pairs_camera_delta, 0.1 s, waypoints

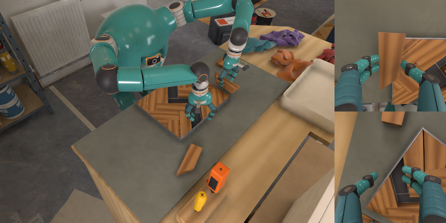R 140 21 982, 13 66 74, -98 -4 21, 53, tips 0 -36 146, 12 34 147, -12 34 147. L 281 -145 1130, -5 69 72, -72 48 -50, 44, tips 0 31 145, 12 -31 147, -12 -31 147. Base. Camera 841, 1 -66 -76

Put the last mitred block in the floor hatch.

R: position x=-7 y=+20 z=-17 rotation rx=-0.2 ry=+0.8 rz=+2.8 grip=-1 thumb thumb_x=+0 thumb_y=+0 thumb_z=+0 index index_x=+0 index_y=+0 index_z=+0 middle middle_x=+0 middle_y=+0 middle_z=+0 | L: position x=-29 y=-3 z=+1 rotation rx=-0.6 ry=+4.0 rz=+6.3 grip=-14 thumb thumb_x=+0 thumb_y=-14 thumb_z=-3 index index_x=+0 index_y=+10 index_z=-3 middle middle_x=+0 middle_y=+10 middle_z=-3 | base forward=+0 left=+0 turn_left=+0.0
